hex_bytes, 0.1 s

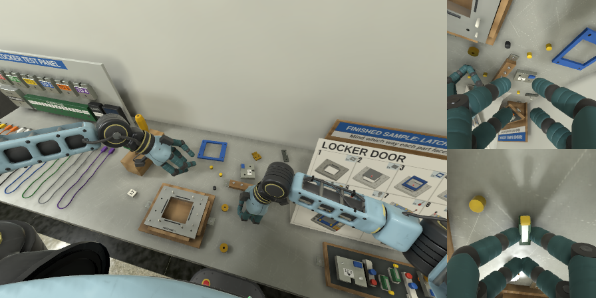R 74 588 212, -26 97 1, -2 0 -100, 6, tips 18 -7 130, 19 15 131, -19 5 130, -19 -5 130. L -114 454 320, 62 77 14, -23 0 97, 21, tips 19 18 131, 19 -19 131, -19 -18 131, -19 18 131. Base. Camera 615, 0 77 63, 100 0 0

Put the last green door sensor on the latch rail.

84E82A6F982E8008A5FFF800800800800800800800800800800800800800800800800800800D08800800800800800800800800800800800800800800800
